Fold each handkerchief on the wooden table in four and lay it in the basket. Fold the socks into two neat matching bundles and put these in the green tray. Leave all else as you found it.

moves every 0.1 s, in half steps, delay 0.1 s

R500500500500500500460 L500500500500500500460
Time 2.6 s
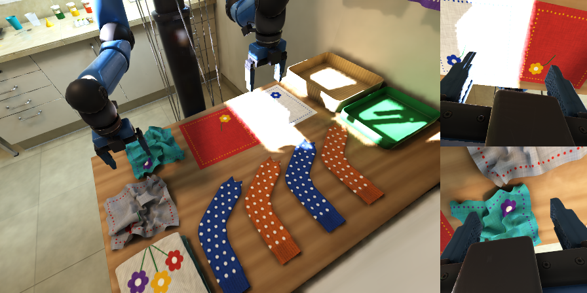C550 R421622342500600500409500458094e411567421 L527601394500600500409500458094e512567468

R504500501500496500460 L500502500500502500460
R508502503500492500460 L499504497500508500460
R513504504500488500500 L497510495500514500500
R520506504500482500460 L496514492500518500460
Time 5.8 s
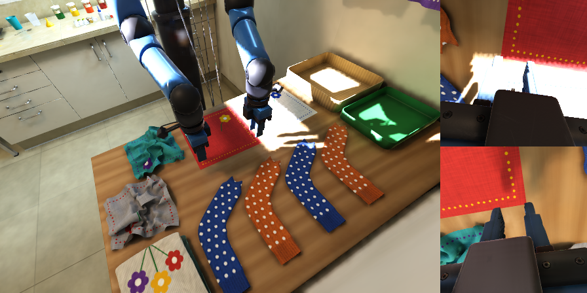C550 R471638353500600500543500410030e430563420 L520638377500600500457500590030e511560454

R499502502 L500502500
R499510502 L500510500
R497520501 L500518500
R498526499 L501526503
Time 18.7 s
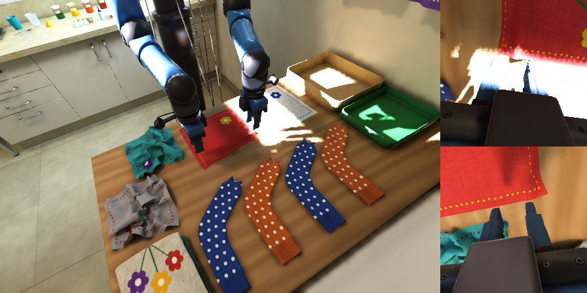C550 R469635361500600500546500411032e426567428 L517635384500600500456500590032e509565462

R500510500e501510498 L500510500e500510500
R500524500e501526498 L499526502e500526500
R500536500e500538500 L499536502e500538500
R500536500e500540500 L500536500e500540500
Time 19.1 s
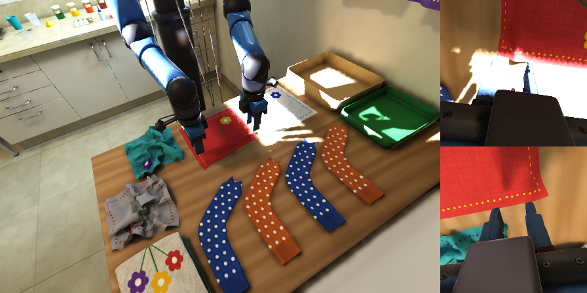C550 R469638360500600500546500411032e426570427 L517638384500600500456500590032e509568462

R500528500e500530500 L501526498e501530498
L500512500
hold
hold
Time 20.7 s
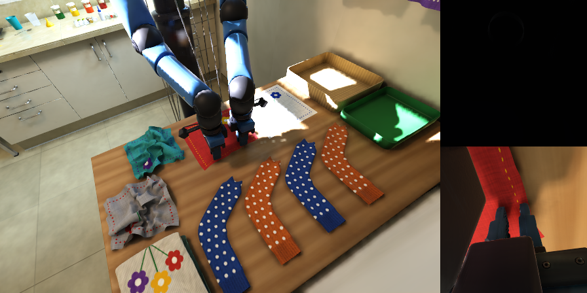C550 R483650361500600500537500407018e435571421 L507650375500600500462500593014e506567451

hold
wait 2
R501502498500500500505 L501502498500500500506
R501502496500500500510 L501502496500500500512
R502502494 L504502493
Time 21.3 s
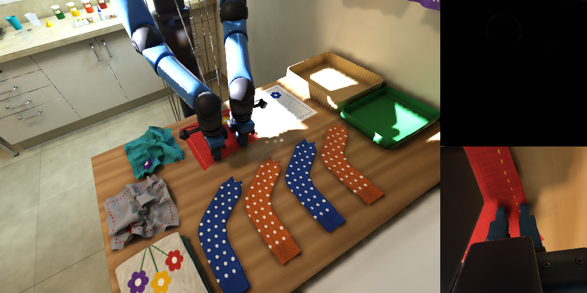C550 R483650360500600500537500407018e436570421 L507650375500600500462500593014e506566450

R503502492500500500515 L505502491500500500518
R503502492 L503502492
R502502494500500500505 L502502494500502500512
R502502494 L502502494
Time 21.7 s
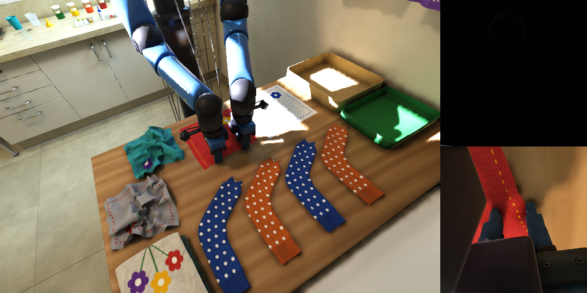C550 R484650359500600500537500407033e436569420 L508650373500600500462500593032e506565449

R502502494500500500505 L503500492500500500506
R502502494 L503500491
R502502494500500500505 L503502492500500500506
R502502494 L502500494
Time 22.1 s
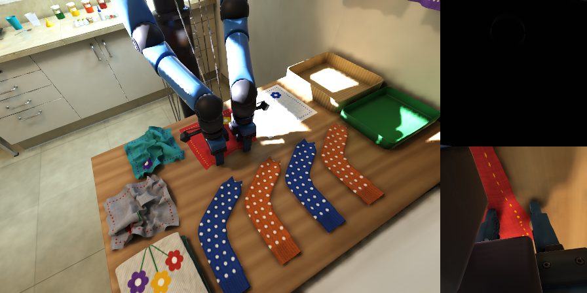C550 R484650358500600500537500407043e437568418 L509650372500600500463500593044e506563446

R502502494 L504500495
hold
hold
hold
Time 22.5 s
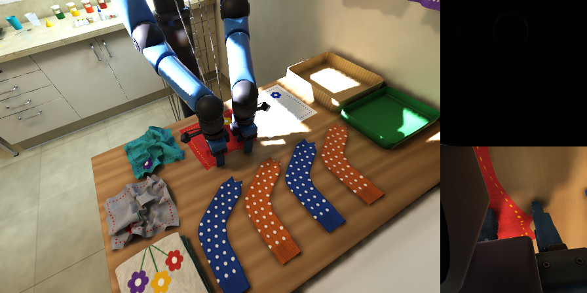C550 R485650357500600500537500407048e438568417 L509650371500600500463500593050e507562445

hold
L499502497
hold
hold
hold
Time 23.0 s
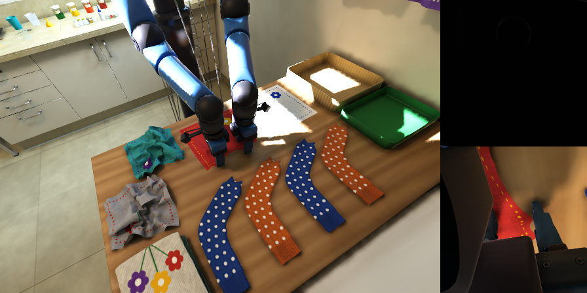C550 R485650357500600500537500407048e438568417 L509650370500600500463500593051e507562444

hold
R497482501500498500512 L501484503500498500510
R494464506 L501464509500496500500
R485460512500496500500 L500460519498496499500
R477466520500494500500 L499468534500494500500
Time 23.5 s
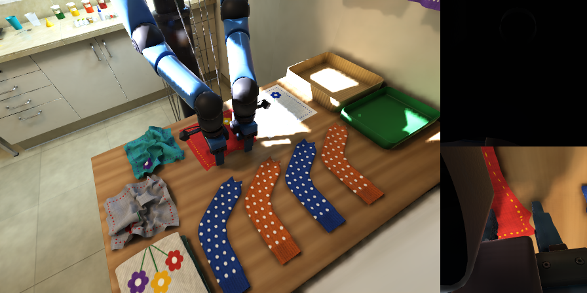C550 R484646358500600500538500408051e436569419 L509647371500600500461500592050e507565448

R465474528500494500500 L500474549500494500500
R455482533500494500500 L502480558500494500500
R442488540500492500500 L502488570500492500500
R435490543500492500500 L503490579500492500500
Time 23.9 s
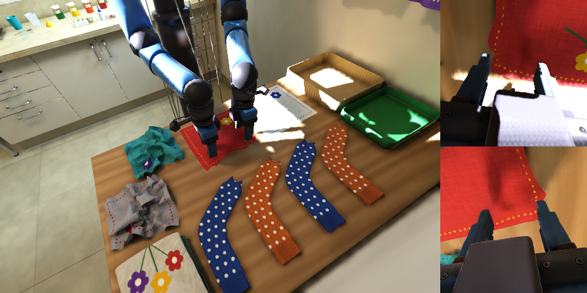C550 R477640363500600500542500409060e429575427 L509641381500600500458500591060e506573460

R437494542 L504494577502494501500
R448498535502496501500 L502498562
R470500520 L501500536
R490500505
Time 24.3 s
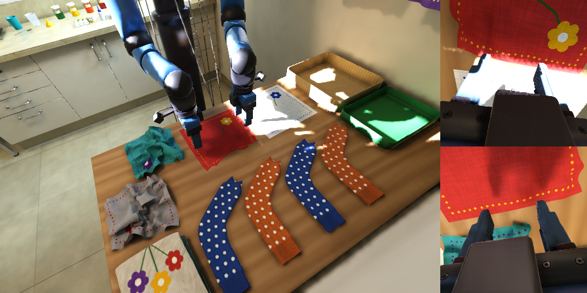C550 R463639372501600500546500411060e419580438 L510639397500600500454500589060e506579476

R499500497499500502500
hold
hold
hold
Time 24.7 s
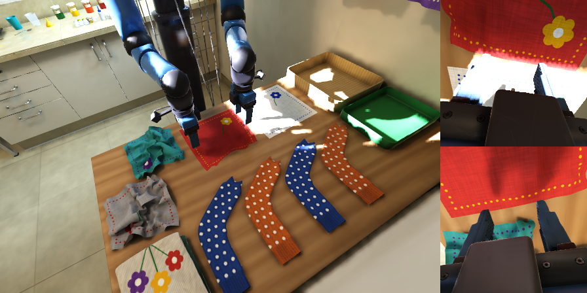C550 R462639372500600500547500412060e419581439 L510639398500600500454500589060e506580478

hold
hold
L499500502
R500500500
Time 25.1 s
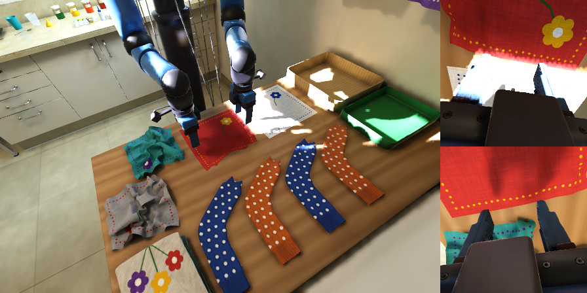C550 R462639373500600500547500412060e419581439 L510639398500600500454500589060e506580478

hold
hold
R499512502 L499512502
R499526502 L499526502
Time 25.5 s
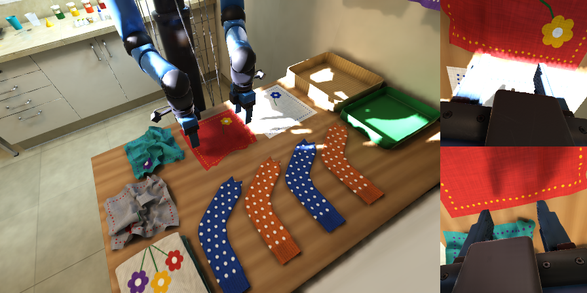C550 R462639372500600500547500412060e419581439 L510639398500600500454500589060e506580478

R502534501500498500500 L499534502
R503538499 L497536501
R503536499500498500500 L497536501
R500528500 L499530502
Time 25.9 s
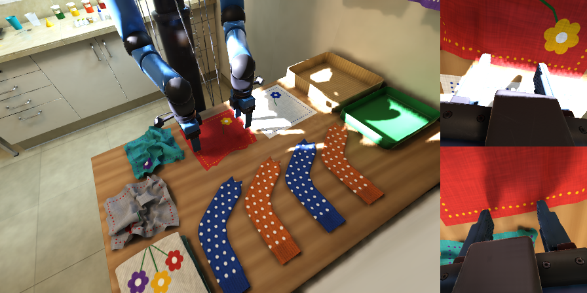C550 R462646373500600500548500412060e419580439 L509646399500600500454500589060e506580478

R499516502 L499516502
hold
hold
R500500500500500500496 L500500500500500500495
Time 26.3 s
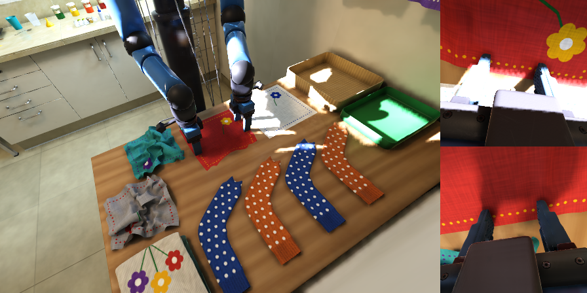C550 R462650373500600500548500412060e419580439 L509650399500600500454500589061e506580478

hold
hold
R500500500500500500505
hold
hold
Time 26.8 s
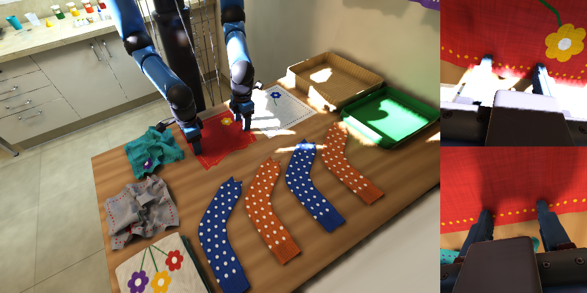C550 R462650373500600500548500412060e419580439 L509650399500600500454500589056e506580478

hold
hold
R500500500500500500496 L500500500500500500496
hold
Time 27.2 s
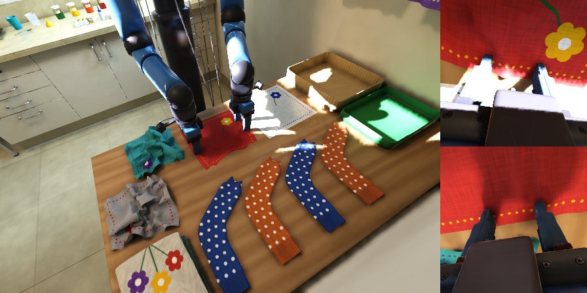C550 R462650373500600500548500412051e419580439 L509650399500600500454500589056e506580478

hold
hold
hold
hold
hold
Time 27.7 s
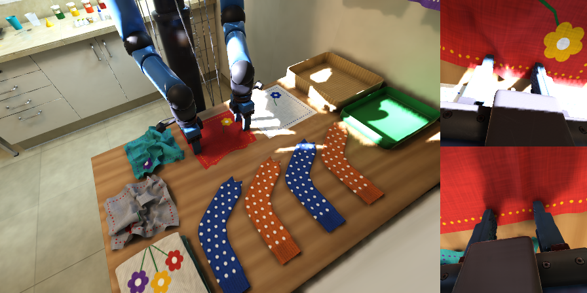C550 R462650373500600500548500412051e419580439 L509650399500600500454500589052e506580478

hold
R500500500500500500496 L500500500500500500496
hold
hold
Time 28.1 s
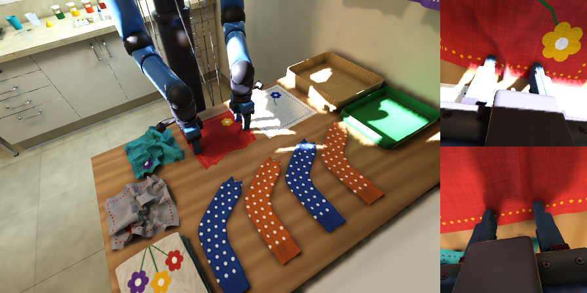C550 R462650373500600500548500412051e419580439 L509650399500600500454500589048e506580478

hold
R500500500500500500496 L500500500500500500496
hold
hold
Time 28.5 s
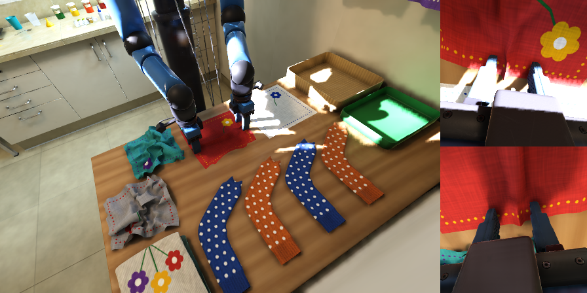C550 R463650372500600500548500412043e419580439 L509650399500600500454500589044e506580478

hold
R500500500500500500496 L500500500500500500496
hold
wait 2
R500500500500500500496 L500500500500500500496
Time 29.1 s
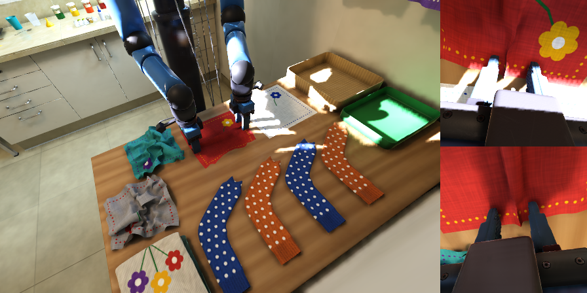C550 R463650372500600500548500412039e419580439 L509650399500600500454500589040e506580478

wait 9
L500502500
hold
hold
hold
R500502500500500500491 L501502498500500500490
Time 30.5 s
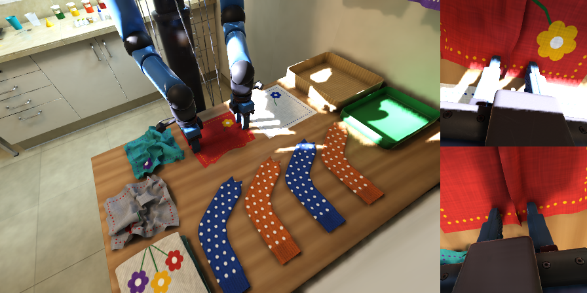C550 R462650373500600500548500412035e419580439 L509650399500600500454500589036e506580478

L501502498500500500490
R500500500500500500490 L500502500500500500490
hold
hold
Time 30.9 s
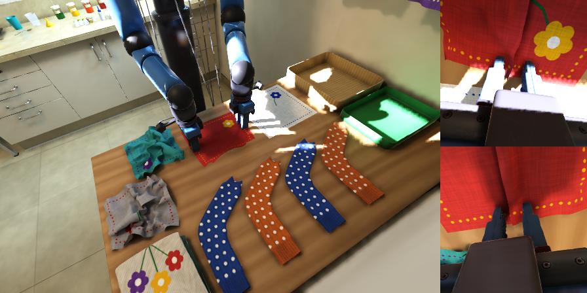C550 R462650373500600500548500412025e419580439 L509650398500600500454500589026e506579477

hold
R500502500500500500494 L500502500500500500493
hold
hold
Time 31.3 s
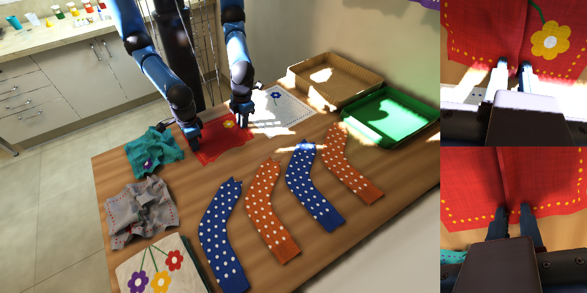C550 R463650373500600500548500412020e419580439 L509650398500600500454500589019e506579477

hold
R500502500500500500490 L500502500500500500492
R500502500500500500490
R500500500500500500503
hold
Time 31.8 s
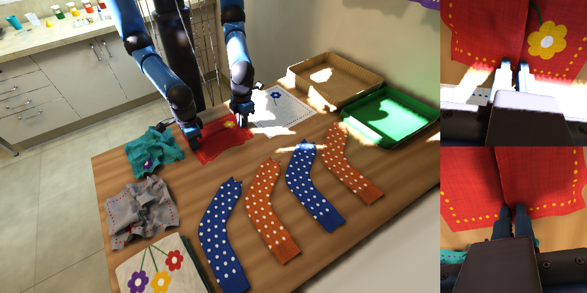C550 R463650372500600500548500412009e419580439 L509650398500600500454500589011e506579477

hold
R501502498500500500494 L499502502500500500495
R500502500500500500494 L499502502500500500495
R500502500500500500494 L500502500500500500495
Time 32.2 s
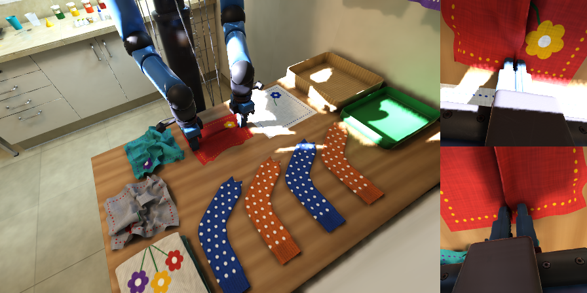C550 R463650372500600500548500412012e419580439 L509650398500600500454500589002e506580477

hold
R500502500500500500495
hold
hold
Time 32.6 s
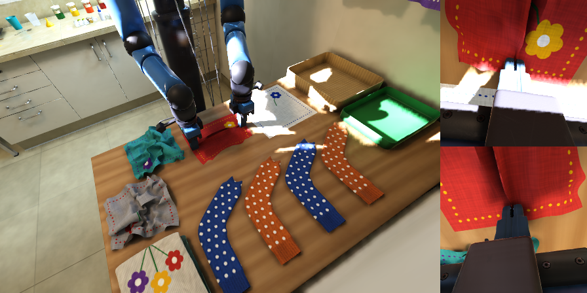C550 R463650372500600500548500412003e419580439 L509650398500600500454500589002e506580477

hold
hold
hold
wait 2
R498492499 L502492501500498500500
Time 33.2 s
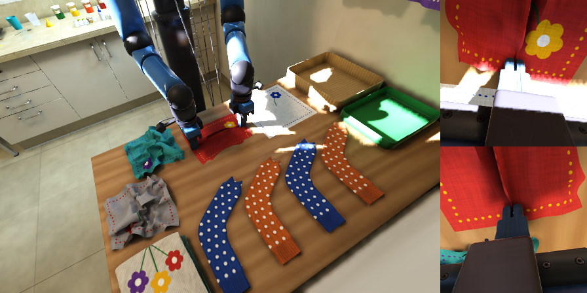C550 R463650372500600500548500412002e419580439 L509650398500600500454500589002e506580477

R498480499500498500500 L502480501500494500500
R500468500 L502468501
R499460502500502500500 L502460501
R497452503 L503454499500502500500
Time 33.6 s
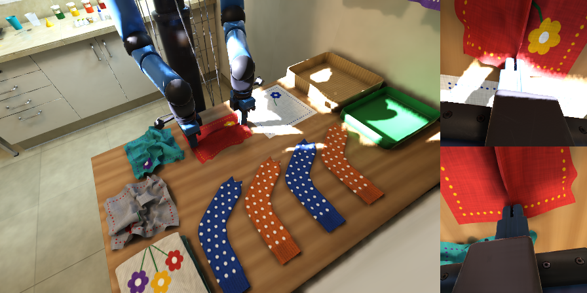C550 R462645372500600500549500413002e419581439 L510645398500600500451500587002e506580478

R495450503500504500500 L503450497500506500500
R495454503500508500500 L502452494502508501500
R494458504500510500500 L501458490502510501500
R490460505500514500500 L501460479501514498500
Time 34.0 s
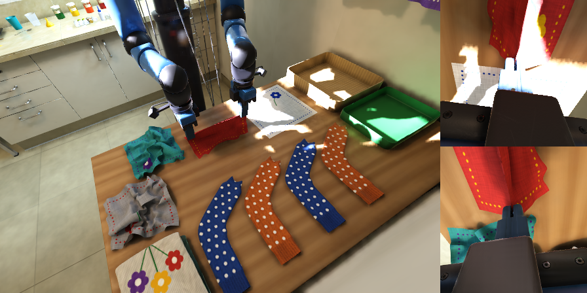C550 R461634373500600499545499410002e418581440 L510635397500600500455500589002e506580478

R485462508500520500500 L500462468499520497500
R480464508498526499500 L499464460496526499500
R478466508498532499500 L497466453496530499500
R478472508498534499500 L494470447496534499500
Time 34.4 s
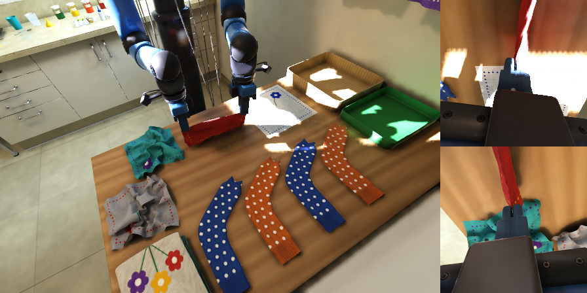C550 R458626375501600498529498404002e416581442 L510626390500600498471502596002e506578471

R480478508496534501500 L493478447496534499500
R484486509496532501500 L490484448496532501500
R486492510496530501500 L489490452496532501500
R489496509496530501500 L488494454496530501500
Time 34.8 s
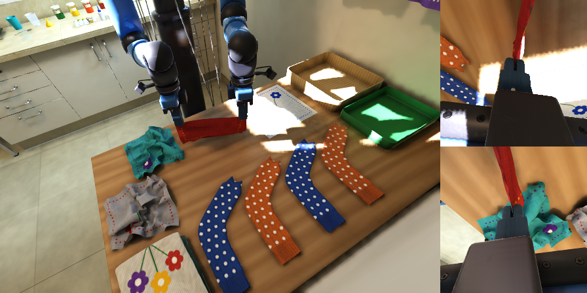C550 R454622377500600495504495400002e414582446 L508622378500600496496504600002e506573461

R492498510496528501500 L489498456494528500500
R492500510497528501500 L488500460494528500500
R495500509497528501500 L486500459496528501500
R497500509496526501500 L484498459496526501500
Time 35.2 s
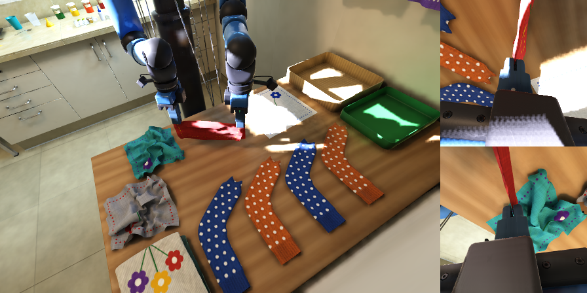C550 R452622379498600492482492402002e412583449 L506622369498600492518508598002e505569454

R499500510496526501500 L484500459496526501500
R499502510496526501500 L483502463495526503500
R499502508496524501500 L484500465495524503500
R502502507497522501500 L487500470496522501500
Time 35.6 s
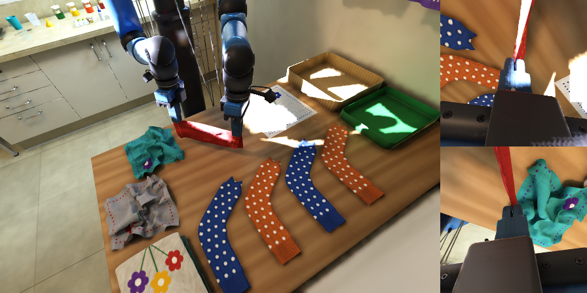C550 R452622381496599489463489408002e411583451 L502622360495599490537511592002e505564446

R503500505497518501500 L487500477496518501500
R501500503497514501500 L489500484496514501500
R501500503497510501500 L494500487497510501500
L498500493
